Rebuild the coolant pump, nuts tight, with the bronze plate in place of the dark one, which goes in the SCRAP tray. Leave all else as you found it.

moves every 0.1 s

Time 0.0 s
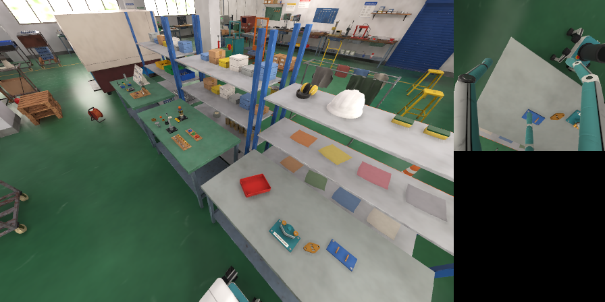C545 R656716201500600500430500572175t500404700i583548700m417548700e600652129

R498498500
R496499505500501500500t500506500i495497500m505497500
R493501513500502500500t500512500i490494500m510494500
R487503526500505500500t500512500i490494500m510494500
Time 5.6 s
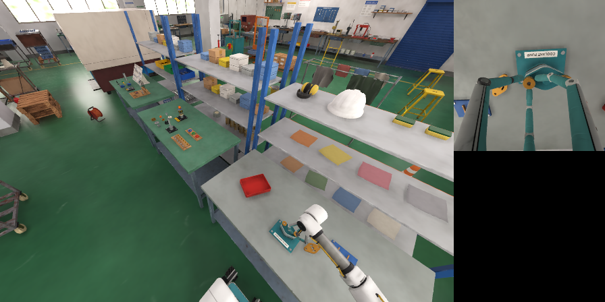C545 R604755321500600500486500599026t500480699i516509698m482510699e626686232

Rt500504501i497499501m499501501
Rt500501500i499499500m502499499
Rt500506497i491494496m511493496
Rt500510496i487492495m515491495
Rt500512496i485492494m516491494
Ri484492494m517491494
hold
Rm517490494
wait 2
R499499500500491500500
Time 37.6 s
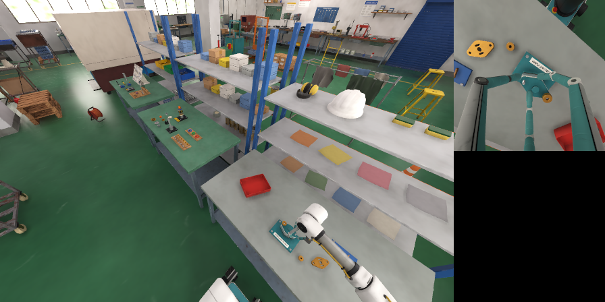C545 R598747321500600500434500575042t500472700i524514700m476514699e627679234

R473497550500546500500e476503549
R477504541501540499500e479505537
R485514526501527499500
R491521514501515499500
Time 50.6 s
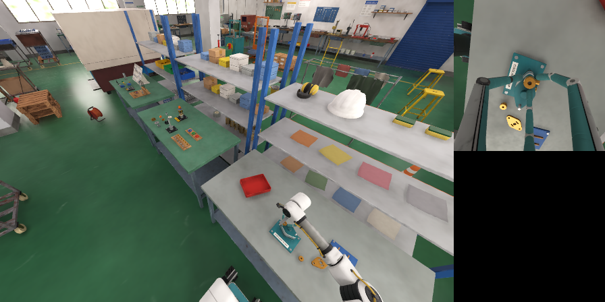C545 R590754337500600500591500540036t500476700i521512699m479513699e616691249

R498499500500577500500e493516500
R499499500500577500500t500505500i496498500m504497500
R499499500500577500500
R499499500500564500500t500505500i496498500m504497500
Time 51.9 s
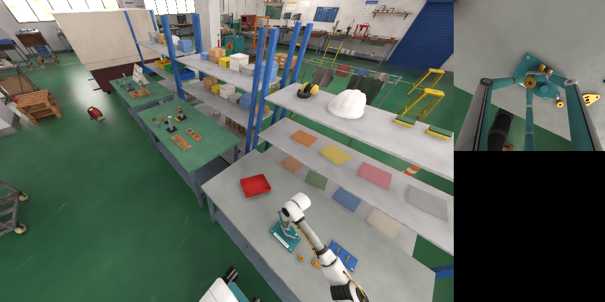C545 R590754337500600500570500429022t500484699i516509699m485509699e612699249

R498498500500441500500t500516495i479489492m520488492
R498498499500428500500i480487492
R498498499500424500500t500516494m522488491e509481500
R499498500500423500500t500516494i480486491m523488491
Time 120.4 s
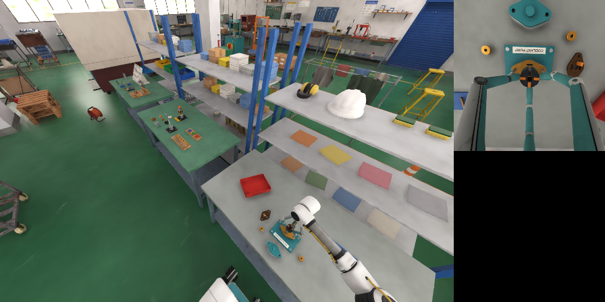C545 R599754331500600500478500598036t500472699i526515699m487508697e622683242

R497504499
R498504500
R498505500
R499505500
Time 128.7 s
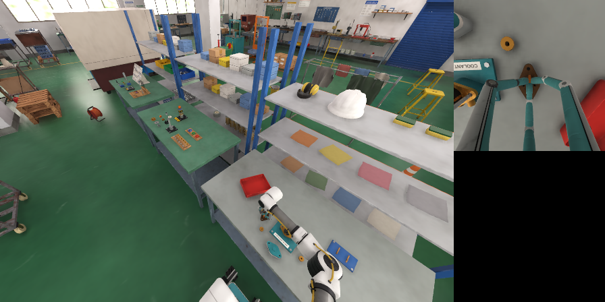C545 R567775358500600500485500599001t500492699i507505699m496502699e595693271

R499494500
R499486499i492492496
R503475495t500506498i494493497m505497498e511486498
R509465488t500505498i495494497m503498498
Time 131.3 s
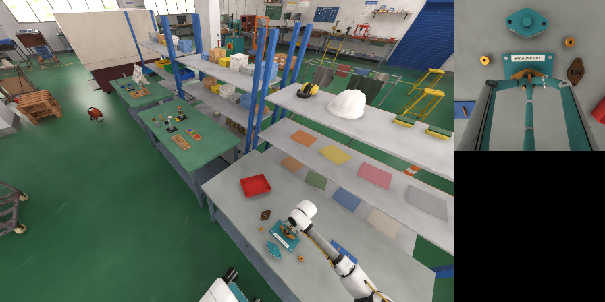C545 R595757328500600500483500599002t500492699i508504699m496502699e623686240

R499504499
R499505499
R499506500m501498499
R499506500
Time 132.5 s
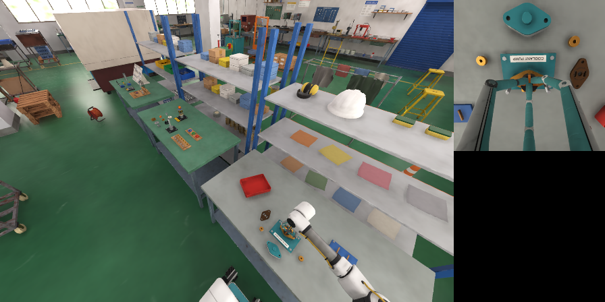C545 R595762328500600500483500599002t500492699i508504699m495502699e622688240

hold
hold
Rt500505499i495495497m502499500
Rt500503499i496496498m501500500
R499500500
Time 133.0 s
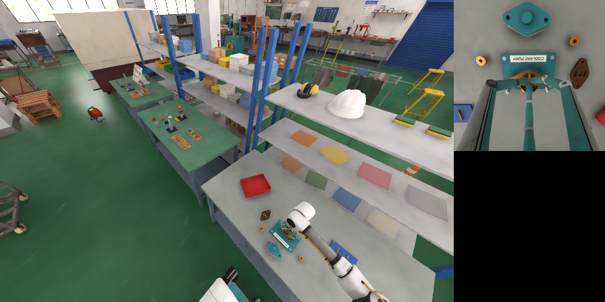C545 R595762328500600500483500599002t500492699i508504699m495502699e622688240

hold
Ri497497499
Rt500502500i498498499m501500500
Rt500501500i499499500m500499500
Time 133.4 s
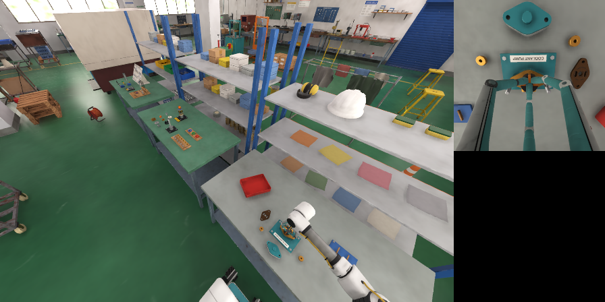C545 R595762328500600500483500599003t500491699i508505699m495503699e622688240

Rt500499500i500500499m499500500
Rt500499500i501500500m499501500
Rt500498500i502501500m498501500
Rt500497500i502501500m497502500
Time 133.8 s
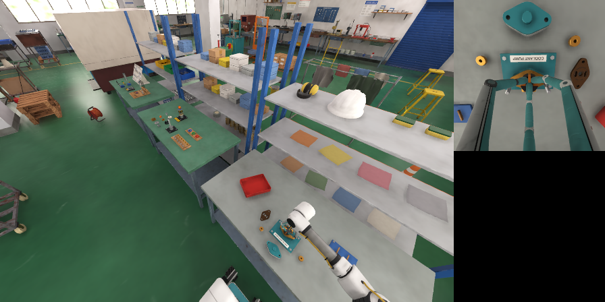C545 R595762328500600500483500599006t500490699i509506699m494503699e622688240

Ri502501500
Rm496503500
R498498500t500498500i502501500m495503500
R498492500t500493500i507504500m491505500
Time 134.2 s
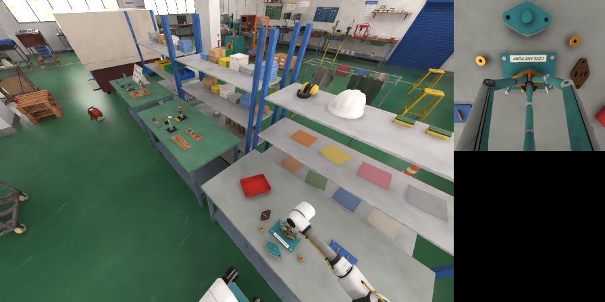C545 R595762328500600500483500599012t500487699i511507699m490506699e622688240

R498484500t500487500i511506500m488507500
R499478500t500487500i511507500m489507500
R499476500e504486501
R498477500
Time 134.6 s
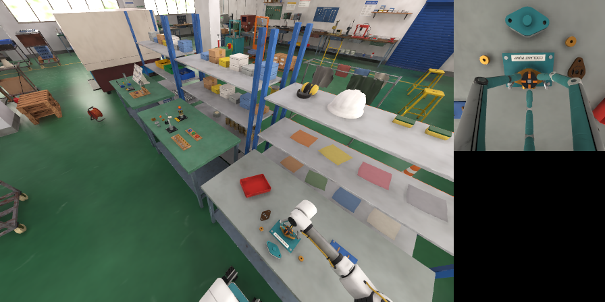C545 R595756328500600500483500599043t500472699i524514699m476514699e623686240

R498479500
R498486500
hold
hold
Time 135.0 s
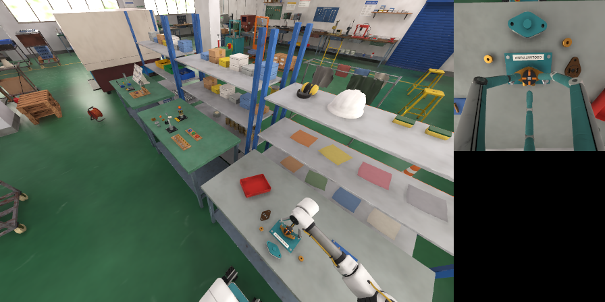C545 R595751328500600500483500599044t500471699i524515699m475515699e623682241

hold
hold
R498491499t500494500i506503500m494503500
R496485498t500488500i510505500m490506500
R491482492t500485500i514507500m486508500
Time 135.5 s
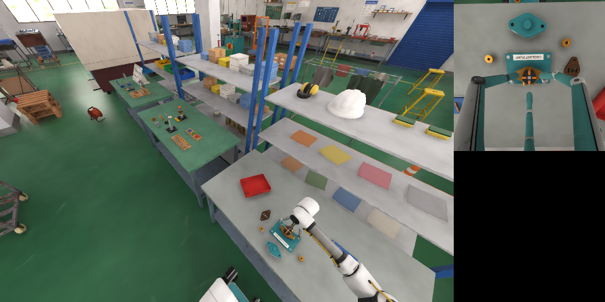C545 R595749328500600500483500599057t500465699i530518699m470518699e624682240

R482486485t500484500i515508500m485508500
R472494476500501500500t500487500i512507500m488506500
R464503469t500493500
R460512464
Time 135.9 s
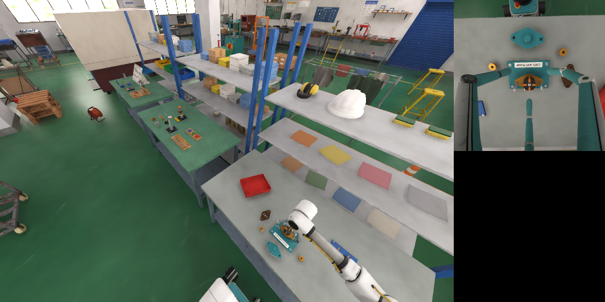C545 R587746321500600500484500599092t500447699i546526699m454526699e625682238

R459519462
R460525463499501500500e500518486
R462531465e499520487
R467533471
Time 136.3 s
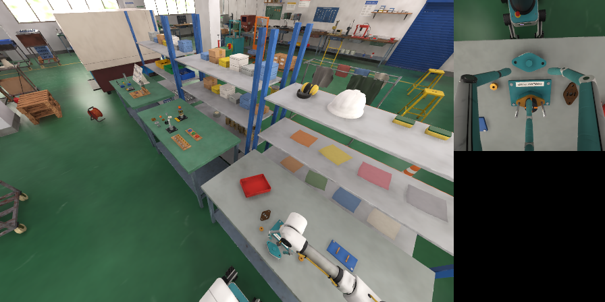C545 R574754309500600500485500599093t500447699i546527699m454526699e625688233

R474534478500501500500
R484529487
R492522494
R497512498
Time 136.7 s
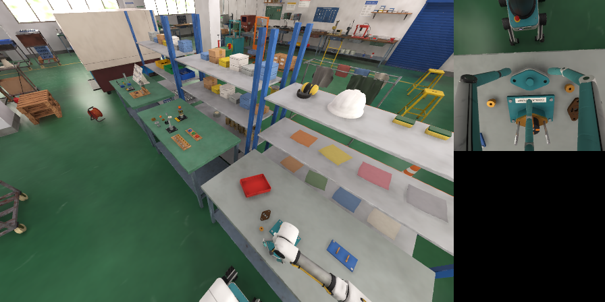C545 R568764304500600500485500599093t500447699i546527699m454526699e623694231

hold
R498501500
hold
hold
hold
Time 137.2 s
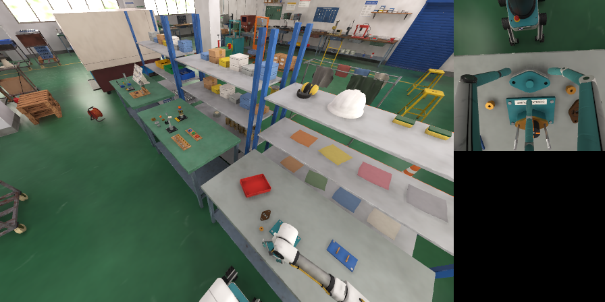C545 R568766303500600500485500599093t500447699i546527699m454526699e623695231

R499507501
R498515501
R498525501
R498528500
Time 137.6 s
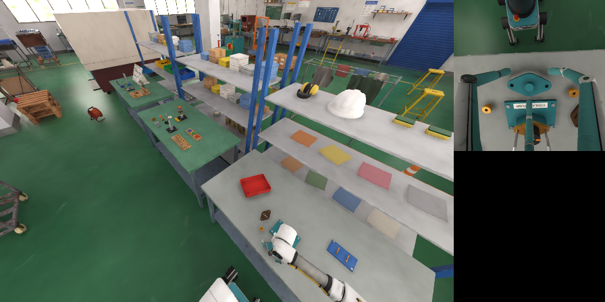C545 R568772304500600500485500599093t500447699i546527699m454526699e622697231

R498526500
R498521500
R499512500
hold
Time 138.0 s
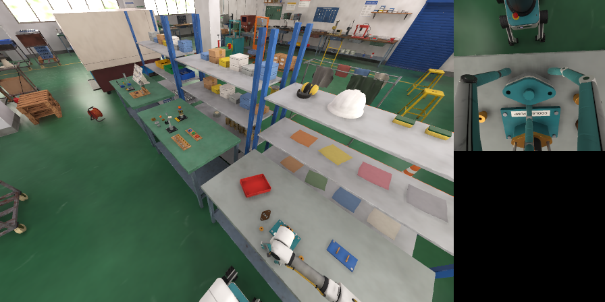C545 R568778304500600500485500599093t500447699i546527699m454526699e621701230

hold
Rt500503500i497499500m503499500
Rt500508500i492496500m508496500
Rt500512500i489494500m511494500
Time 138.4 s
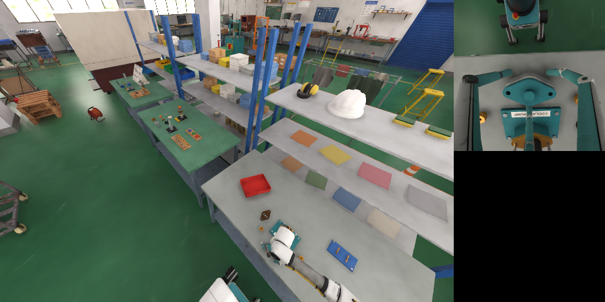C545 R568779304500600500485500599081t500453699i541524699m459524699e621702229

Rt500512500i490494500m510494500
Rt500512500i490494500m499500500
R498499500t500512500i490494500m499501500
Rt500510500i490494500
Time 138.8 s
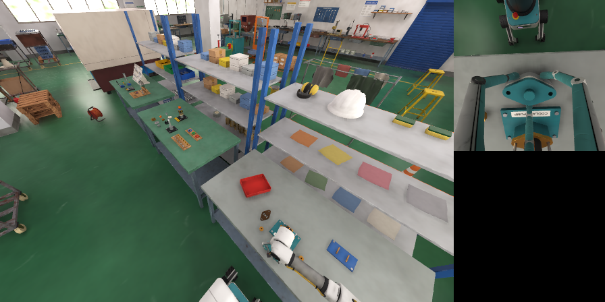C545 R568779304500600500485500599062t500467700i529517699m460523699e621701229

Rt500507498i491495498m514492498
Rt500517494i479488493m531482493
Rt500527490i467482486m544475486
Rt500528491i466484487m543475486
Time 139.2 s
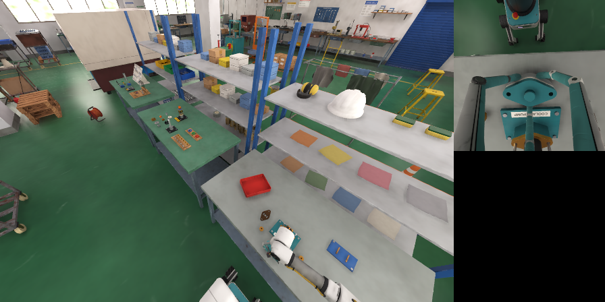C545 R568779304500600500485500599052t500473697i525509697m462523699e621702229

Rt500525492i467489488m543473486
Ri467492489m541472487
Ri466493489m540471487
hold
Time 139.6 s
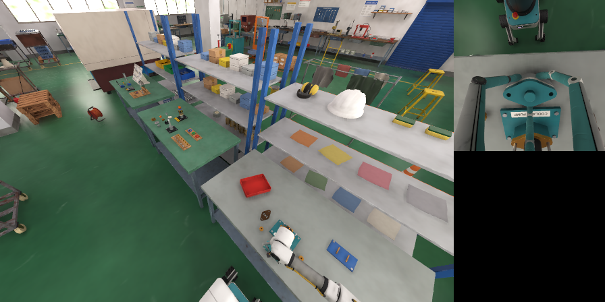C545 R568779304500600500485500599052t500474697i524509698m462523699e621702229

Rt500523493i466494489m540471487
hold
R499495500i466495489
R499488500
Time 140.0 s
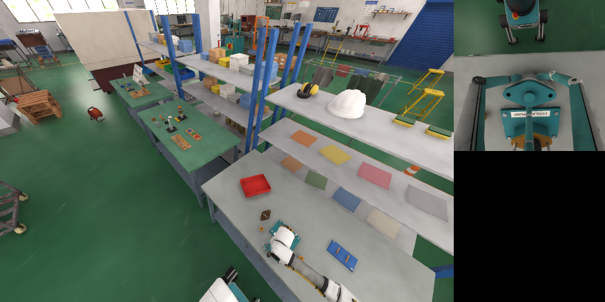C545 R568778304500600500485500599052t500474697i522512698m459522700e621702229

R501478502
R504467505500499500500t500521494m545474485
R509455510
R515447515500498500500i470491489m548476485e510469508
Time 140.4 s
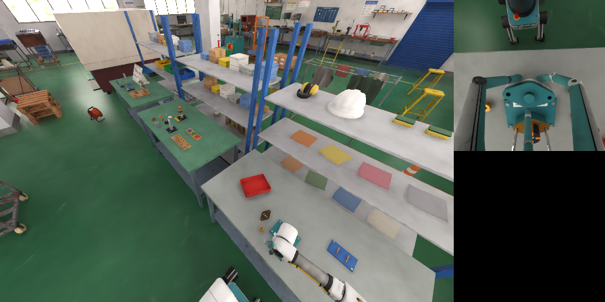C545 R570768305500600500485500599052t500475697i520514697m457520700e622697230

R519444519e510466509
R522445521500498500500e509466509
R521450521e507470508
R521458520500498499500t499519495i470492490m547476485e505474508
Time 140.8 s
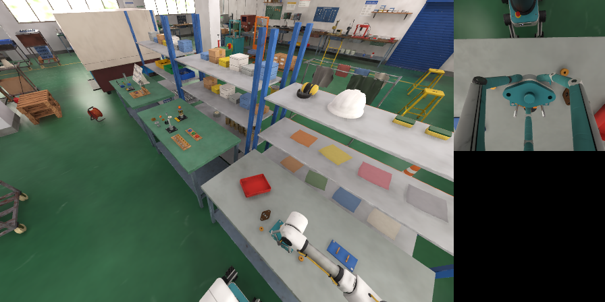C545 R577751312499600500483500598052t500475697i521514698m457521700e625687234

R523468522500498499500e503478508
R528476526500498499500
R532483529500498499500
R533489530t499518495m548476484
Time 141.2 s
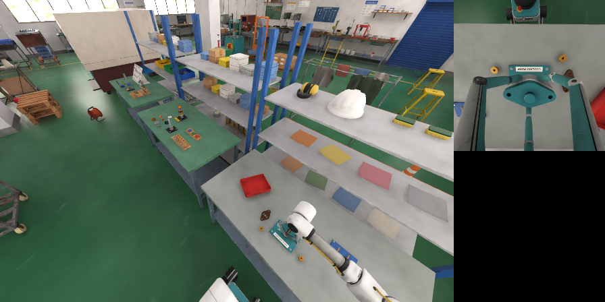C545 R587744320500600499480501598052t500476697i521514698m458522700e625680237

R528497526501498499500
R521505520t499517495
R513510512
R505512505t499517496i470493490
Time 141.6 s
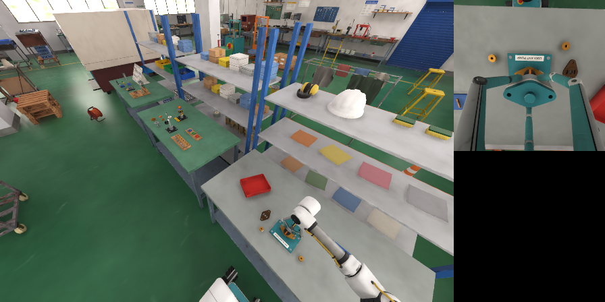C545 R594747327500600500479500598052t500475697i521514698m458523700e624680240

R501509502t499517496
Rt499516496m548476484
Rt499516495i470494490
Rt499516495
Rt499516496
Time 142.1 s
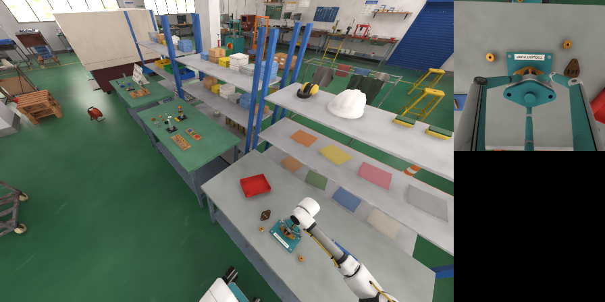C545 R595749327500600500479500598052t500475697i521514698m459523700e624682240

Rt498515496m548476484
Rt498515496i470495490
Rt498515496
R498497499t498515496
R497496497500498500500t498515496
R496496495500497500500t498515496i470496490
R497496495500497500500t498515496
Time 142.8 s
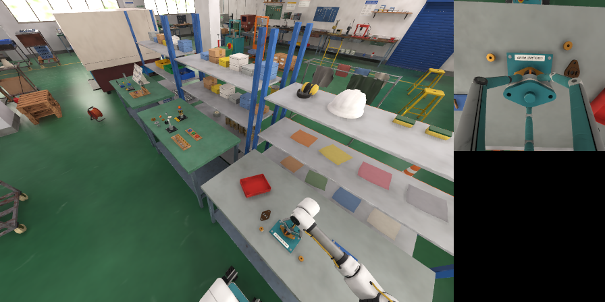C545 R594749326500600500477500597052t500475698i521514698m459523700e624682239

Rt498515496m548477484
Rt499514496
Rt499514496
Rt499514496i469497490
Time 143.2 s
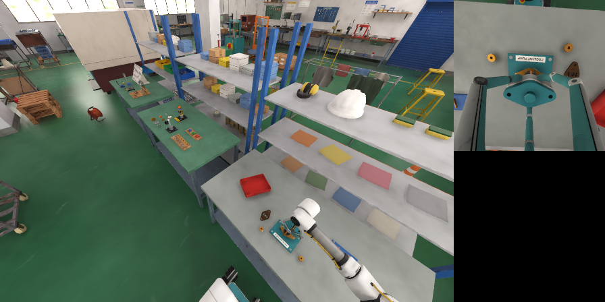C545 R594749326500600500476500597052t500475697i521514698m459524700e624682239

Rt499514496
Rt499514496
Rt499514496
Rt499514496
R498497500t499514496
R498499500t499514496
R498501500t499514496
R498503500t499514496m548476483
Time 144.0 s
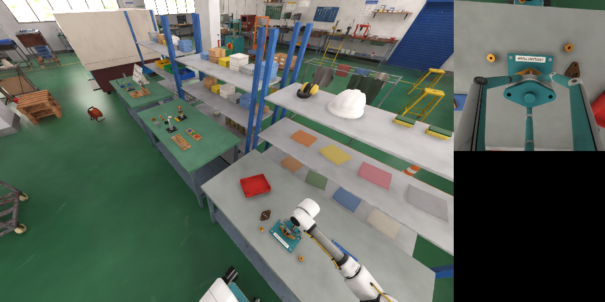C545 R594750326500600500476500597052t500475697i521514698m459524700e624682239

R499504500t499514496
R499504500t499514496
R499504500t499514497i470497491
R499506500t499514496
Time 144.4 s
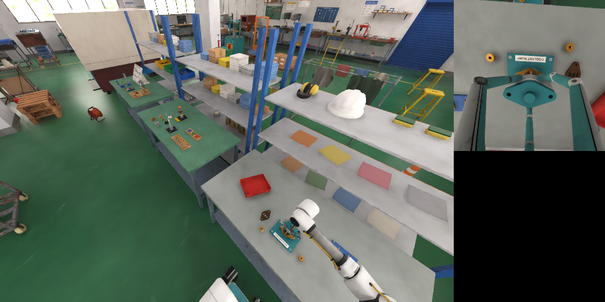C545 R595751326500600500476500597052t500475698i521514698m459524699e624683239

R498508500t499514496m547476484
R497505500t498514496i469496490
R497504499t499514496
R498504499t498514496
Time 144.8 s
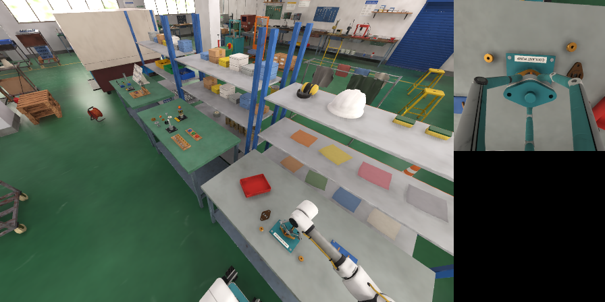C545 R594755326500600500476500597052t500476698i522514698m459524699e623684239

R498504499t498514496
R498504500t498513496
R498504500t498513496
R498505500t498513496
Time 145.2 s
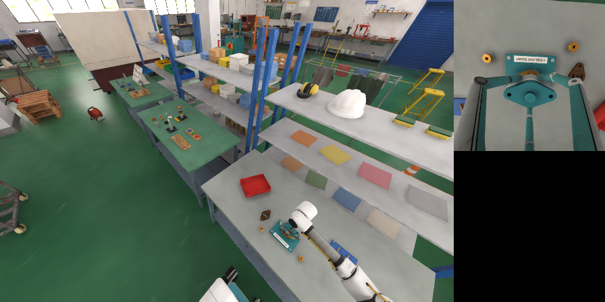C545 R595757326500600500476500597052t500476697i522514698m459524699e623685239

R498504499t498514496
R498504499t499514496
R498504499t498514496
R498505499t498513496
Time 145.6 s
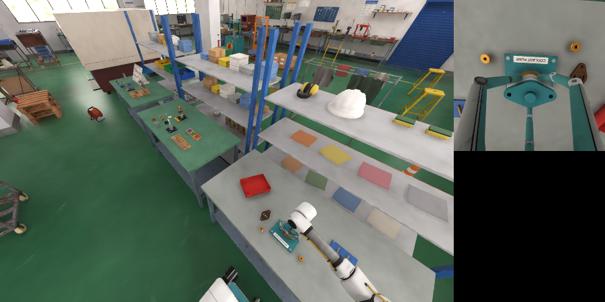C545 R595760326500600500476500597052t500476697i522514698m459524699e623687238

R497504500t498513496
R497504500t498513496
R498504499t498513496
R498504499t498514496m547475484
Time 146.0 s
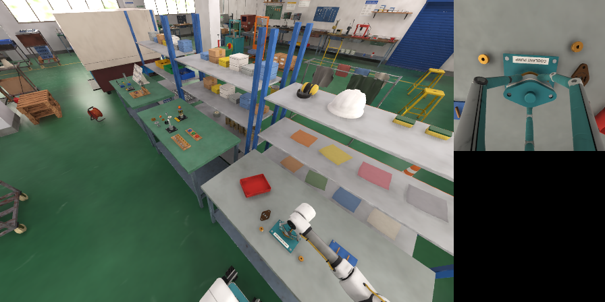C545 R594762326500600500476500597052t500476697i521514698m459524699e622688238

R498505499t499513496
R498504500t498513496
R498504500t498513497
R498504500t499513497
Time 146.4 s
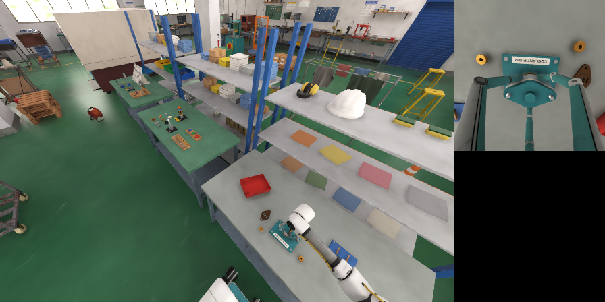C545 R594764326500600500476500597052t500475698i522514698m459524699e622689238

R498504499t498513496e500500500
R498503499t498514496e500501499
Rt498514496e501499499
Rt498514496
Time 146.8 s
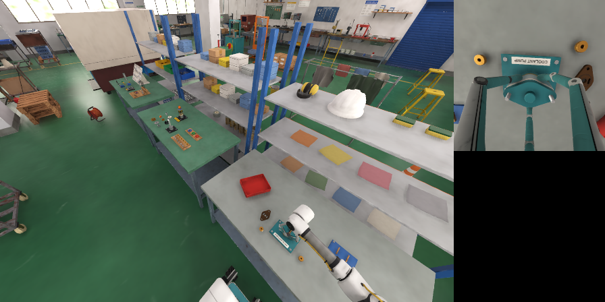C545 R594766326500600500476500597052t500475697i521514698m459524699e622690238

Rt498514496
Rt498514496
Rt498514496
R498499500t499510497i477497493m537481490
Rt500503499i492499498m513493498
Rt500499500i500501500m499500500
R498499500t500499500i501501500m499501500
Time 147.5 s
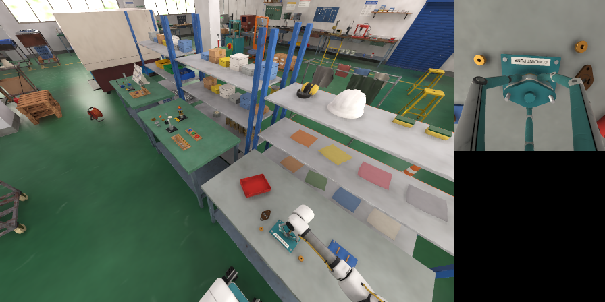C545 R595766326500600500476500597055t500474698i522514698m457524699e622689238

Rt500498500i502501500m499501500
Rt500498500i502502500
Rt500492500i506504500m497503500
Rt500483501i515508501m492505500
Rt500481501i517508501m489506500
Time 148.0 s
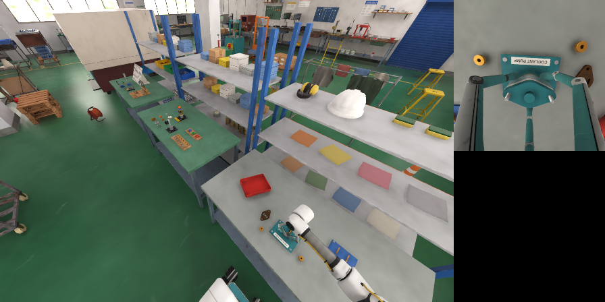C545 R595766326500600500476500597073t500463698i531520699m452528699e622689238

Rt500487501m493503500
Rt500494501i506503500m499500500
Rm502499500
R498498500m504498500
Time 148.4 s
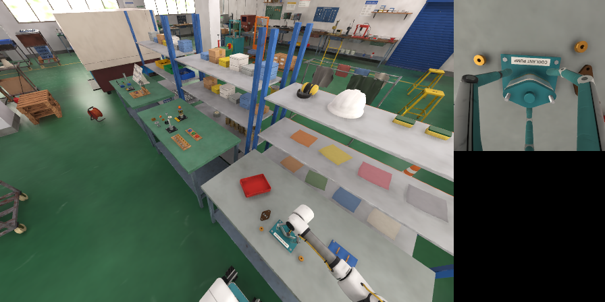C545 R595766326500600500476500597095t500450700i543525699m447530699e622689238

R498490500m504498500
R499480500t500503500i498498500
R499465500t500508500i493495500m506497500
R499455499t500512500i490494500m510494500
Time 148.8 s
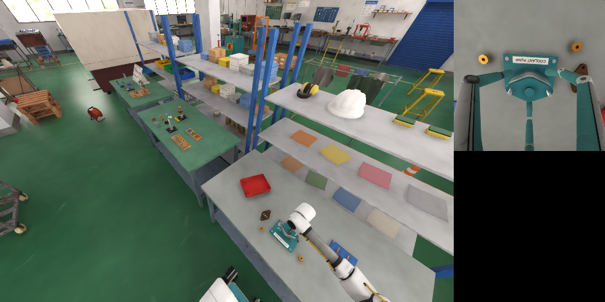C545 R595761326500600500476500597087t500454700i541523699m451528699e623687239

R500453498500497500500t500512500i490494500m511494500
R501458494500493500500t500512500i490494500m511494500
R507471484499480500500t500505500i491495500m510494500
R513483473499465500500t500505500i496498500m510494500e514485474
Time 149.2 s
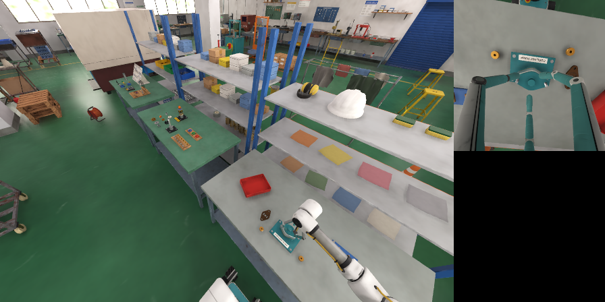C545 R596747323500600500463500593054t500468700i526515700m467519699e625681237

R519496460499453500500t500503500i497499500m510494500e517490460
R523505453500446500500t500512498i488493497m510494498e518492450
R522517453500444500500t500501500i499499500m501500500
R520526458500442500500t500502499i497498499m504497499
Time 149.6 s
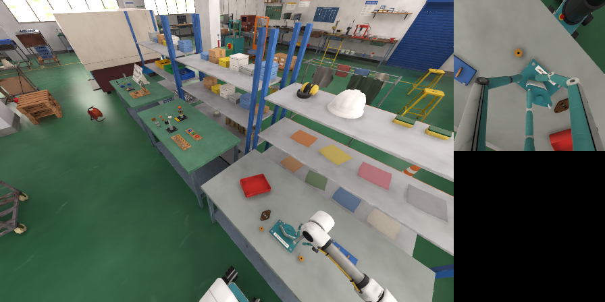C545 R604749309500600500417500555039t500475699i521512699m476514699e631678223

R517537462499442500500t500495501i505503501m499501501
R516545465499443500500i503502501m500500501
R513548469500449500500
R511545476500457500500
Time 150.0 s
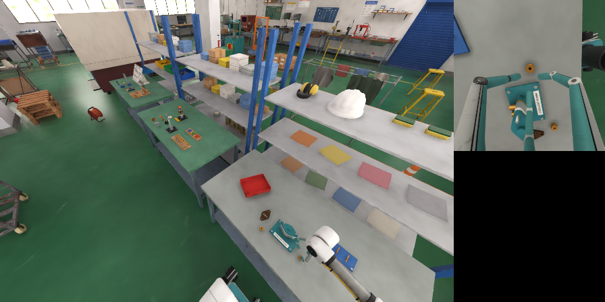C545 R608762298500600500400500502043t500472700i524514699m476514700e632682210

R506537485500471500500
R503527493
R500515498
hold
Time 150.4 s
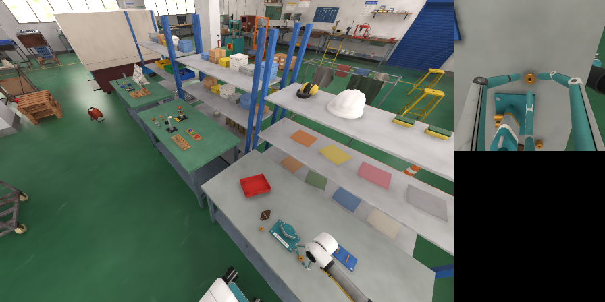C545 R610773295499600500403499476043t500472700i524514700m476514700e631685207

hold
hold
hold
R498505499
R498512498e499503499
